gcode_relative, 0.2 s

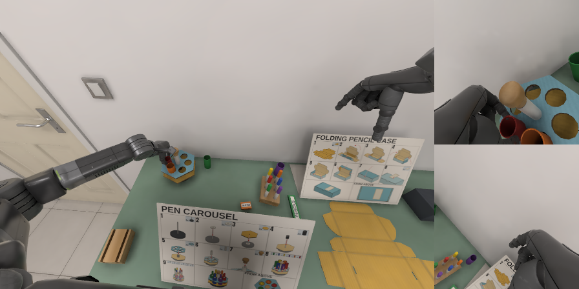R 405 -300 459, 0 0 -100, 97 26 0, 72, tips 15 -12 123, 15 105 124, 6 44 74, -10 40 66, -22 39 59. L 511 282 110, 1 0 -100, -100 0 -1, 17, tips 15 -25 124, 15 -68 125, 7 -45 62, -10 -42 56, -22 -42 51. Base. Head 5 46. Camera 71 7 689, 69 6 -72, 9 -100 0

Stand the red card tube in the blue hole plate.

T2 G91 G1 X0.0 Y0.0 Z0.0 A0.0 B0.0 C0.0 S17.6
T2 M100 (thumb) -0.9 10.1 2.0
T2 M100 (index) -1.8 -11.6 2.2
T2 M100 (ring) 0.1 1.6 0.0
